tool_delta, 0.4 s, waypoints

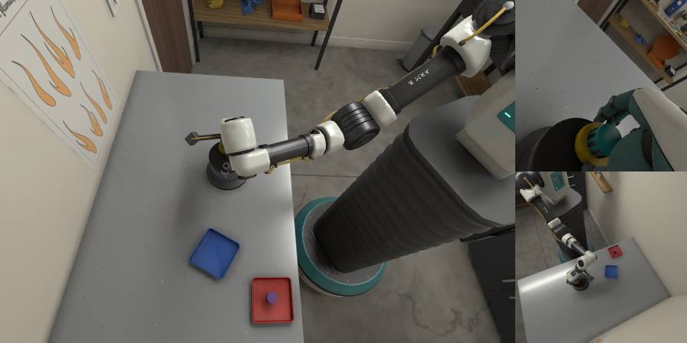R -36 644 435, 0 100 0, -17 0 99, 44, tips 14 17 124, 24 76 125, 6 76 125, -10 42 56, -22 42 51. Base. Camera 1605, 8 88 48, 100 -9 0

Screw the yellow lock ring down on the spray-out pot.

R501500499500501509508t501495500i500505500m500505500r500500500l501500501 B500500500
